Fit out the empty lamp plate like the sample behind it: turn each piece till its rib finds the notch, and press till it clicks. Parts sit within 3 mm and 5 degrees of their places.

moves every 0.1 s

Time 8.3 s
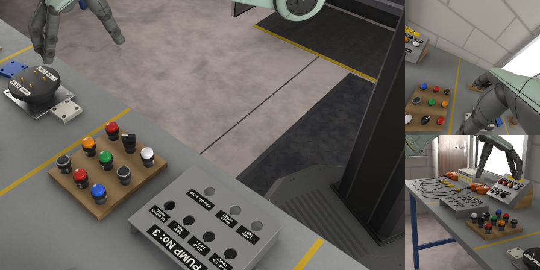C547 R443619419500600500409500458115t519487648i527625649m505626650r484626645e544602442

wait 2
Ri501500500m501500500r500488501
Ri502500500m502500500r500451492
Ri503500500m502500500r502429465
Rm502500500r503438437
Rr503470443
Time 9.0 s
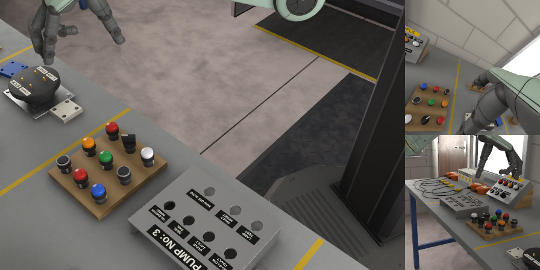C547 R443619419500600500409500458115t519487648i530625649m507626650r485554612e544602442

hold
Rr500500491
Ri500499500r500500498
R497505496500499500500t500504501i500494501m500496500
R493513489500497500500t500507501i500491501m500493500
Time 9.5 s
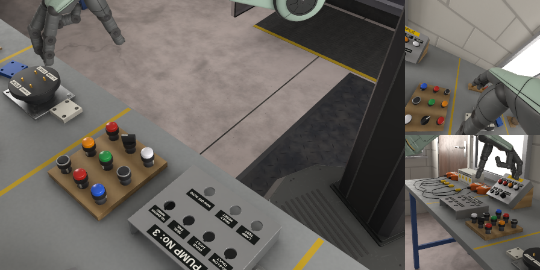C547 R442620418500600500410500457115t519488648i530623650m508625650r486548580e544602442

R490519483500495500500t500510501i500489500m500490500
R489522481500494500500t500510500i500489500m500489500
R488523481500493500500t500511500i500489500m500489500
R488523482500493501500t500511500i501490500m500489500
R489523482500493501500t500511500i501489500m500489500
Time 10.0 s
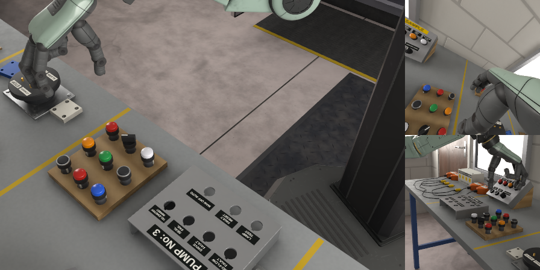C547 R436632408501600500415501447084t520504649i530605650m508609650r486548580e541599439

R490523482500493501500t500511500i500489500m500489500
R489524482499493501500t500511500i500489500m500489500
R489524482499493501500t500510500i500489500m500489500
R490525484500493501500t500510500i500489500m500489500
R490526484500493501500t500509500i500495500m500489500
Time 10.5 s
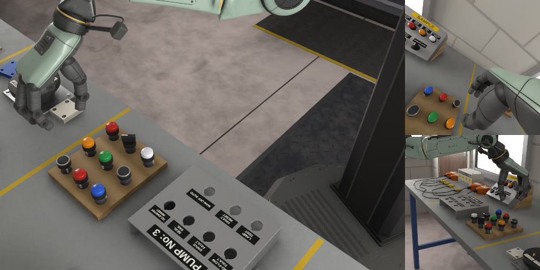C547 R431645399500600500423500436051t520520649i531588650m508591650r486548580e535595435

R491527486500494500500t500509500i500495500m500495500
R492527488500496500500t500503500i500497500m500495500
R494527491t500503500m500497500
R497524495t500500499m500499500
R499516498499500501500t500510498i499494499m500495499r500501498
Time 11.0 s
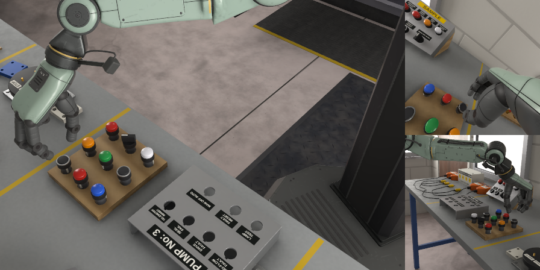C547 R427659393501600501427501431037t520527649i531583650m508583650r486548580e529588433

R501507500t500501500i500499500m500499500r500501500
Rt500502500i500498499m500498499
Rt500498501i500503500m500501500r500500501
Ri500502500
R499504500
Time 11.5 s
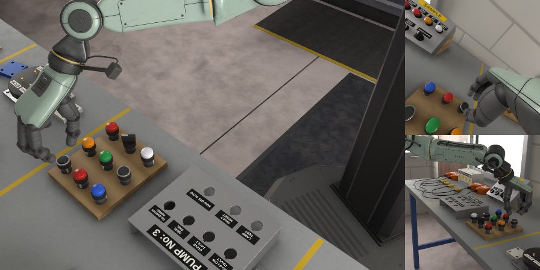C547 R427661393500600500427500431032t520530648i530582650m508582649r486549580e529589433

R499509500500500501500
R500513500
R500514500
R499513500
R499510500
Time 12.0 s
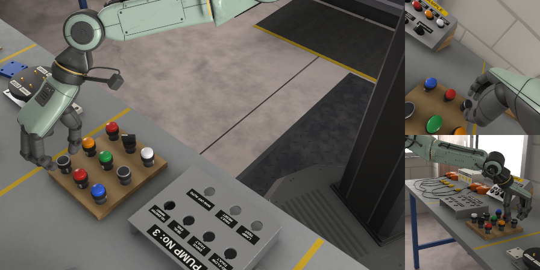C547 R427668393500600500427500431033t520530649i530582650m508582649r486549580e527586432

R500508500
R501505500
R500502500
hold
hold
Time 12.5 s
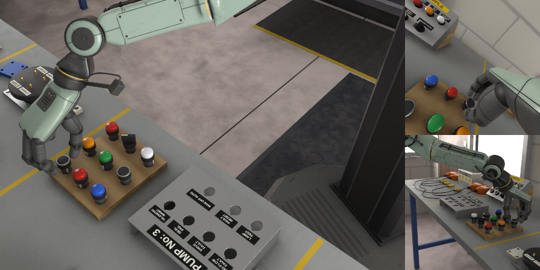C547 R427670393499600500427499431033t520530649i530582650m508582649r486549580e526585432

Ri500501500
Rt500504500i500497500m500497500
Rt500505500i500496500m500496500
hold
Rt500504500i500496500m500496500
Rt500504500i500496500m500496500
Rt500499500i500496500m500496500
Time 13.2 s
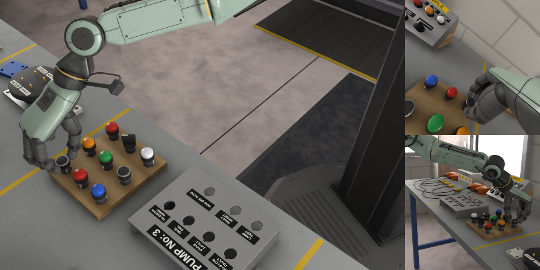C547 R427670393499600500427499431023t520535649i531577650m508577650r486549580e526585432

Rt500501500i500500499m501500500
Rt500506498i500499499m500500499r500500498
Rr500500496
Rm500498499
Ri499497500r500500496
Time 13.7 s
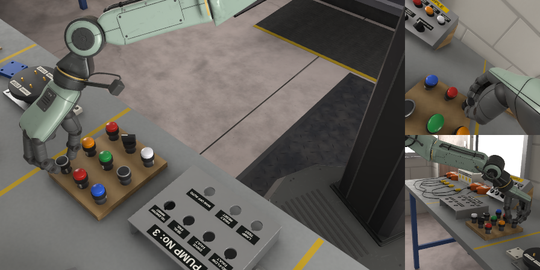C547 R427670393499600500427499431022t520536648i531578649m508577649r486549576e526585432

Rr500500497
Rr500500497
R500491500r500501497
R500478500
R505473499500502500500
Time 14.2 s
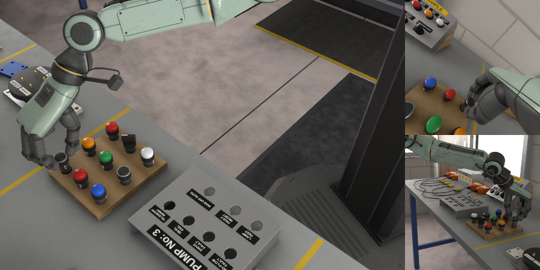C547 R427666393499600500427499431022t519536648i530577650m508577649r486550572e528588433

R512477496500505500500
R517482494500507500500
R518483493500508499500
R522486492500510499500
R530492489500513500500
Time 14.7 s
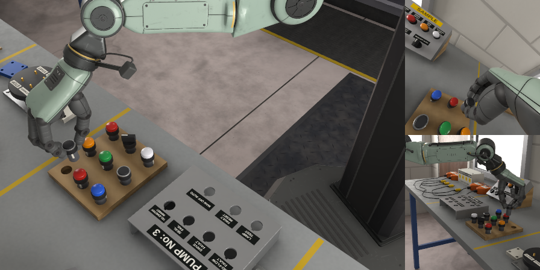C547 R436655390499600500418499442022t519536648i530577650m508576649r486550571e542599432

R538497487500515500500
R543499485500517499500
R548500482501520499500
R552501481501523499500t501504499
R553502481500524500500
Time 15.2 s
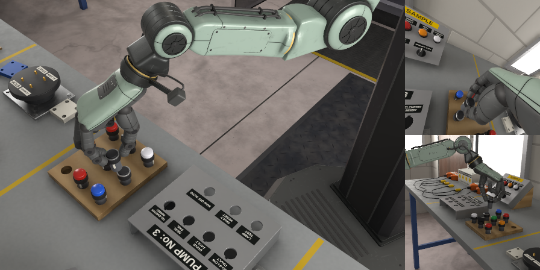C547 R460654382499600500403499474022t520536648i530577650m508576649r486550571e566611430

R552502481500524500500
R553501480500524499500
R555501480500525499500
R557502479501526499500
R558502478501525499500
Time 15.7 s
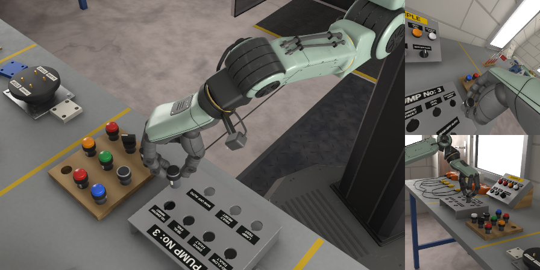C547 R490654372498600500402498522022t520536648i530577650m508576649r486550571e582615429

R557502479500522498500
R554504480500520498500
R540509485501515498500
R525513490501509498500
R512511495500504499500
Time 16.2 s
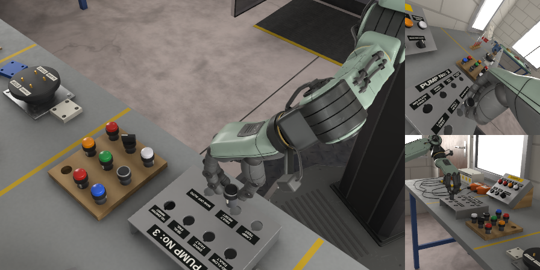C547 R514657364499600500414499552022t520536648i530577650m508576649r486550571e587615424

R504506498500501499500
hold
hold
R500503500500496501500
R501507499501494502500
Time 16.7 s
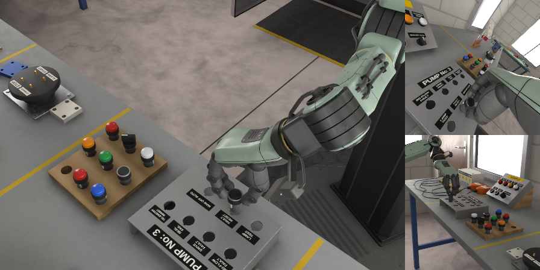C547 R515659363499600500414499551022t520536648i530577650m508576649r486550571e588616425

R502510499501496502500
R501512499
R501513500
R501512500
R501510500
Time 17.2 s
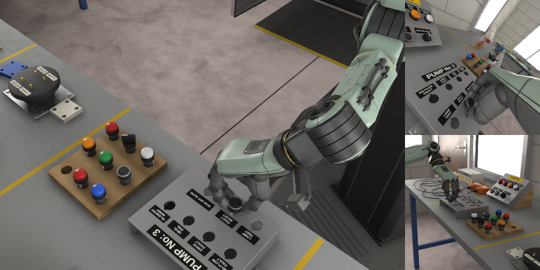C547 R516666363497600501412497547022t520536648i530577650m508576649r486550571e589616427

R500507500
hold
hold
R500501500t500503500m500499500
Rt500501500i500499500
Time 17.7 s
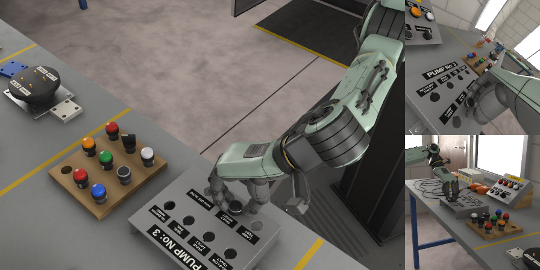C547 R516667363497600501412497547022t520536648i530577650m508576649r486550571e589616427

Rt500499500i500501500m500501500
hold
Rt500499500i500501500m500502500
Rt500499500i500502500
Rt500496500i500503500m500503500
Rt500495500i500503500
hold
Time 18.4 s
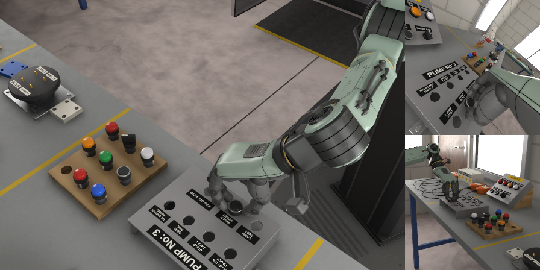C547 R516668363497600501412497547028t520533648i530581650m508579649r486550571e589616427

Rt500496500
R500499500
R499493501500500498500
R497486502499500496500t500500501i500501500m500501500r500499502
R491487504r500499505
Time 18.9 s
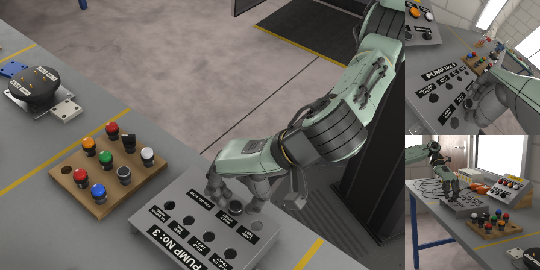C547 R515665363500600500412500547033t520529648i530581650m508580649r486550572e588616426

R486492507m500502501r500499506
R484498508r500499505
R486503507r500500503
R492508504r500500502
R498511502
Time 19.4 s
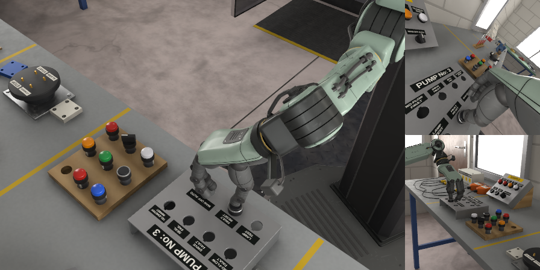C547 R508663366501600499412501547035t519528649i530582650m508582650r486549579e586616426

R501515501
R501518501t501503500
R500518502t501503500
Rt502503500
R500517502503500501500t502504500
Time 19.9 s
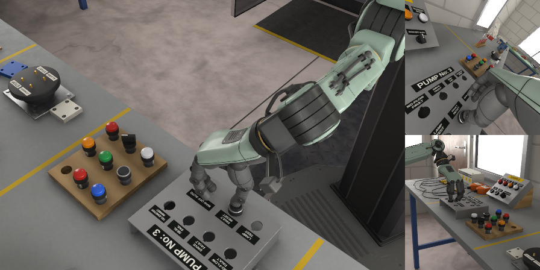C547 R509664366502600497412503547035t518528648i530582650m508582650r486549579e586615426

Rt503504500
R501515502t503505500
R500504502
R498491504504502502500t503505500
R486480512503506502500t502505500
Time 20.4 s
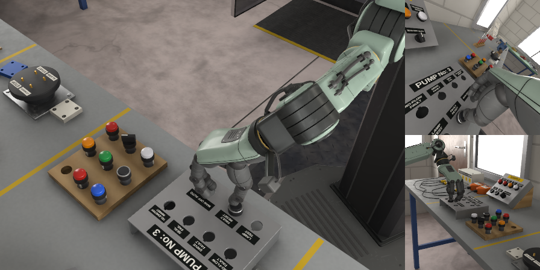C547 R508663367502600499412502548031t520532649i530582650m508582650r486549579e586616426

R475475522501509502500t500499500
R468484530501512501500t499498500
R463493533501514500500t498497500
R461498533501514500500
R461500533500515501500
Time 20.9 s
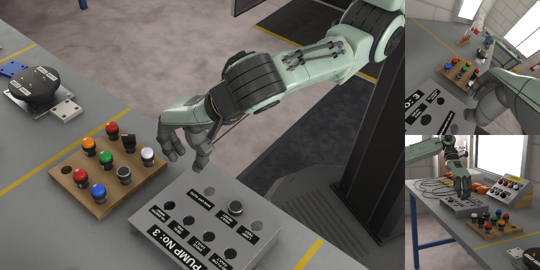C547 R490655382502600500425501566033t520531649i530582650m508582650r486549579e576613424

R461501533500516501500
R461500534501516501500
R462500534501515501500
R461500533501515501500
R461500533500515501500
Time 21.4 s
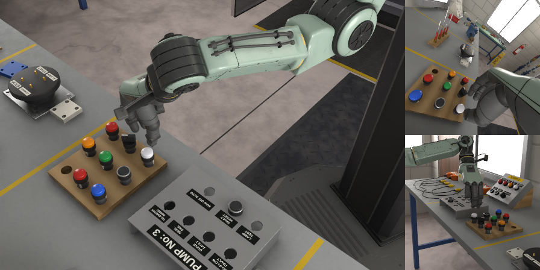C547 R469656400501600500448501585033t519530649i530582650m508582650r486549579e561607421

R462501533500514500500
R463504533501512500500
R466507530501511501500
R477512521500508501500
R487515511500504501500
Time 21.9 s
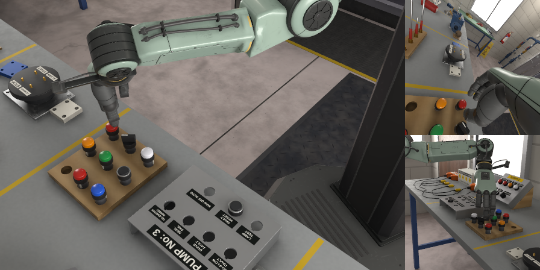C547 R450659416501600500468501595033t519530649i530582650m508582650r486549579e543597422

R495511503
hold
hold
hold
R500505500
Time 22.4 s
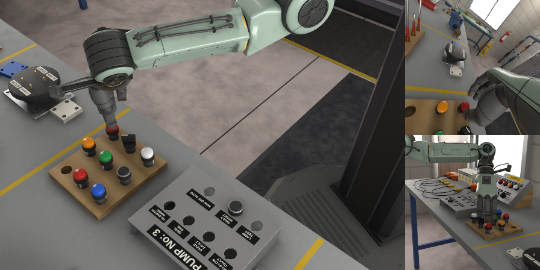C547 R449662417501600500469500595033t519530649i530582650m508582650r486549579e541596422

R501511500500501501500
R501513500
R501513500
R500511500
R500510500
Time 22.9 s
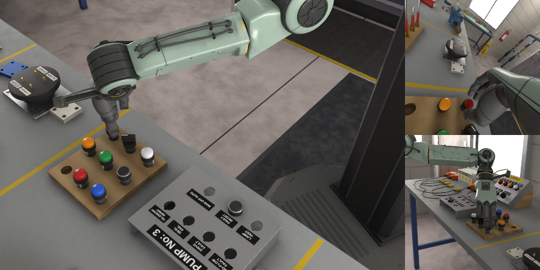C547 R449668417500600500470500595033t519530649i530582650m508582650r486549579e541596421

R500506500
R500503500
R500502500
hold
hold
Rt500501500i500498500m500498500
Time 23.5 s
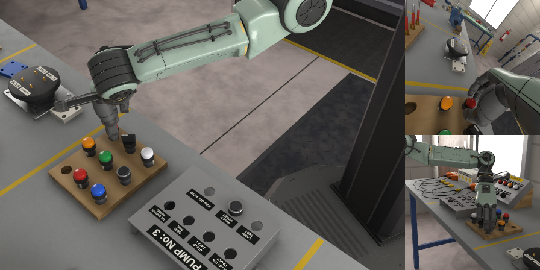C547 R449670417500600500470500595033t519530649i530582650m508582650r486549579e540596421

Rt500505500i500495500m500494500
Ri500494500
Rt500504500i500494500m500494500
Rt500504500i500494500m500494500
Rt500501500i500499500m500499500
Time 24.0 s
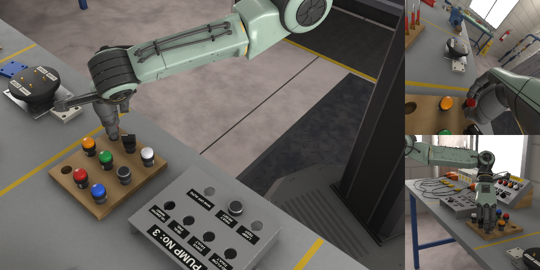C547 R449670417500600500470500595023t519533649i531575651m508575651r486549579e540596421

Rt500505499i500498499m500498499r500500499
Rt501506498r500500496
Rt501508498i500496499m500496498
Rt500507499r500500496
Rt500506499r500500497
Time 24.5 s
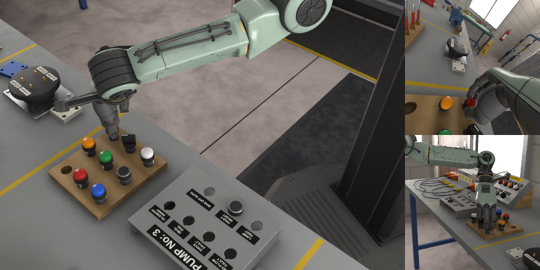C547 R449670417500600500470500595022t520534649i531575650m509575650r486549575e540596421

Rr500501497
hold
R500498500
R500486500
R501473499500499500500r500501499
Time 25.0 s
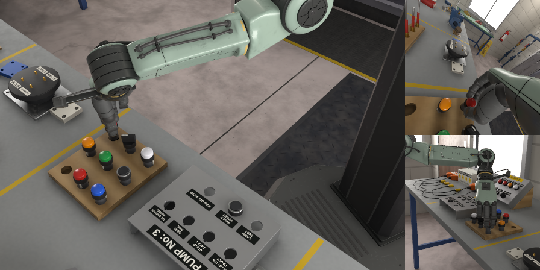C547 R449666417500600500470500595022t520534649i531575650m509575650r486550572e541596422

R507467492500495500500
R513467484501491500500
R521475474501488499500
R528486464500486499500
R533495459500483500500
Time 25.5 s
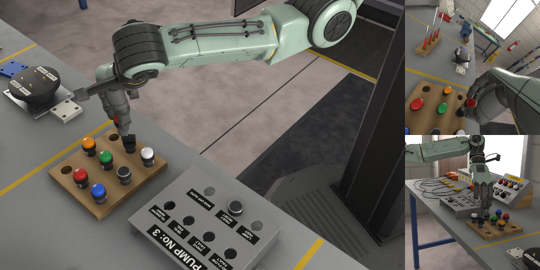C547 R459653404499600500451500587022t520534649i531575650m509575650r486551571e552603421

R534499458500482500500
R533501459500482499500
R532501460500482499500
R531501461500481499500
R531501461499481499500
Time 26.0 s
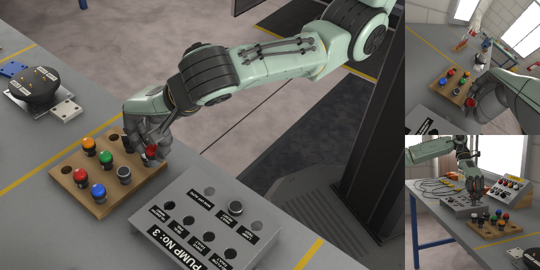C547 R477653382500600501424499565022t520534649i531575650m509575650r486551571e568610420

R530501461499482499500
R530500462499482500500
R531500461499481500500
R532501461500481499500
R532501459500482499500
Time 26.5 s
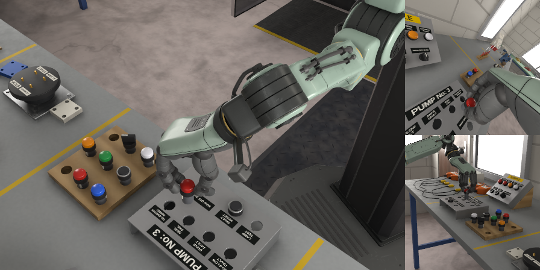C547 R495653361500600501406499534022t520534649i531575650m509575650r486551571e578613420

R532500459499483500500
R532501459499484500500
R531504460499485499500
R525509469500489499500
R515514481499493500500
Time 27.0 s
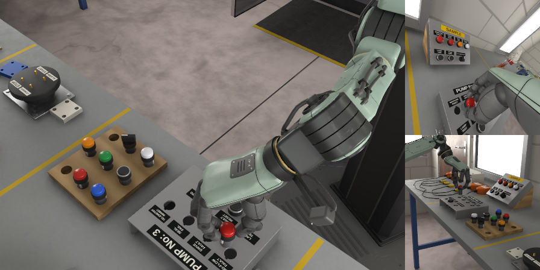C547 R511656342499600501400499509022t520534649i531575650m509575650r486551571e583613417

R506512492499496500500
R502507498
hold
hold
hold
R500503501499501499500
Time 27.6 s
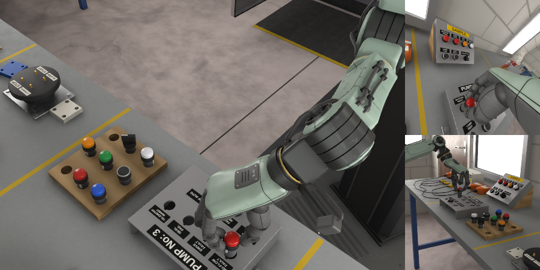C547 R512659340499600500400499506022t520534649i531575650m509575650r486551571e584613418

R500506501498502498500
R500509501499502499500
R500512501
R500513500
R500512500
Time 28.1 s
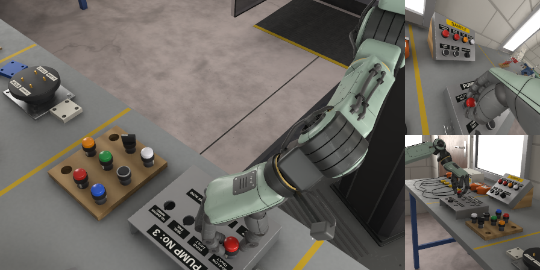C547 R512664341501600499400501509022t520534649i531575650m509575650r486551571e584613418

R500509500
R500507501
R500504500
R500501500i499497499m500497499
hold
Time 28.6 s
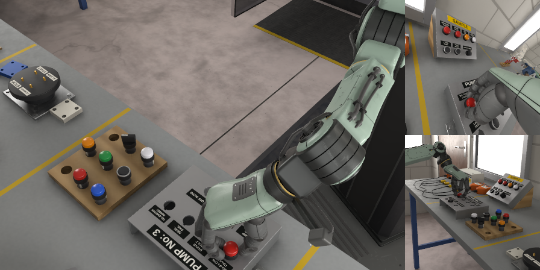C547 R512667341501600499400501509022t520534649i531575650m509575650r486551571e584613418

hold
Rt500503499i500498500m500499500
Rt501500500i501500500m499500500
Rt500499500i500501500m500501500
hold
Rt500499500i500501500m500501500
Rt500499500i500502500m500502500
Rt500495500i500506500m500506500
Rr500499504
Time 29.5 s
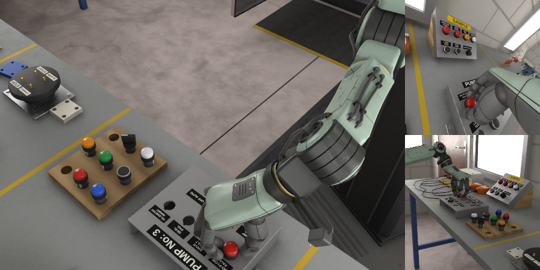C547 R512668341501600499400501509028t520532649i531578650m508578650r486551571e584613418

Rt500498500r500499506
Rr500499506
R500495500r500499504
R500487500501500500500r500499503
R496483500
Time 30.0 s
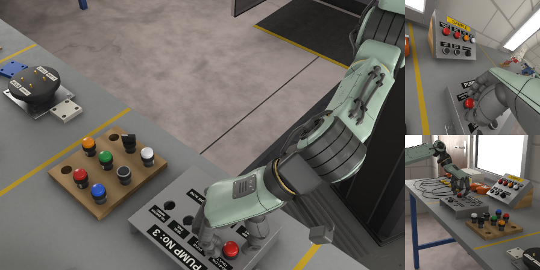C547 R512665341501600499400501509034t520529649i531582650m508582650r486549579e584613418

R489485501
R483492502
R482499502
R487505501
R494509501500500501500
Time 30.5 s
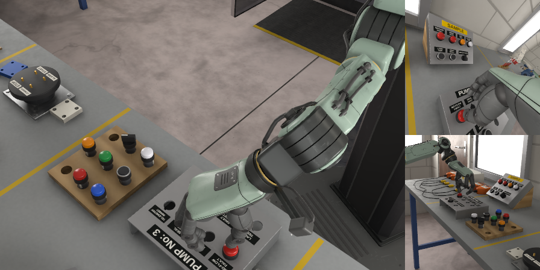C547 R505662341501600500400501509034t520529649i531582650m508582650r486548580e581612416

R499511501t499501500
R501515501
R500517501t500503500
Rt501503500
hold
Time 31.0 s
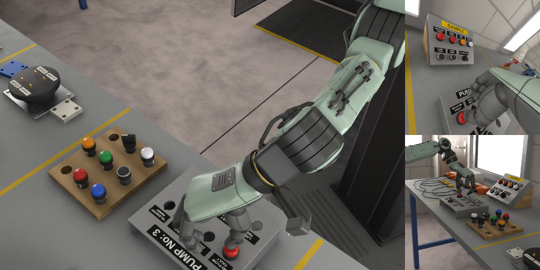C547 R504662341502600498400502508035t518528649i531582650m508582650r486548580e580612415

Rt502504500
Rt502505500
R500509502
R500497503502500502500
R491487507502497502500t502505500
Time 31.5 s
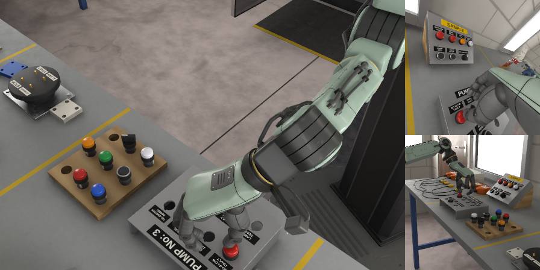C547 R504661342502600500400502508032t520531649i531582650m508582650r486548580e580612416

R476479515501494502500t500502500
R466482524500491501500t499499500
R460491528499489501500t499497500
R457497528500488501500
R457500528500487501500
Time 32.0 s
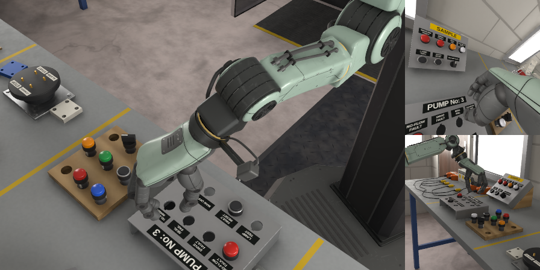C547 R483655355501600500401501488033t520530649i531582650m508582650r486548580e575612421

R458501528500487501500
R458500529500487501500
R457499529499487501500
R458500528499487500500
R458501528500487500500
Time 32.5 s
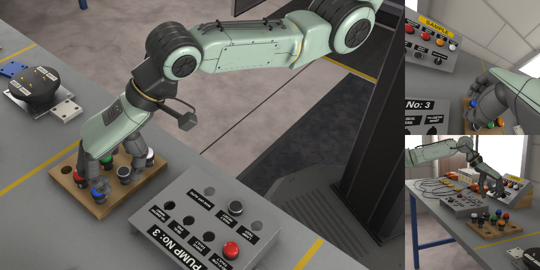C547 R460655370501600500407501463033t520530649i531582650m508582650r486548580e563609425

R457501528500488501500
R458502528500489501500
R460505527500490501500
R468510521500492501500
R481515513500495501500
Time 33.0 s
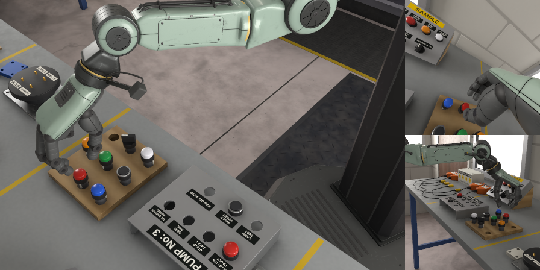C547 R439659383501600500415501447033t520530649i531582650m508582650r486548580e545601428

R492514506
R498507501500499500500
hold
hold
hold
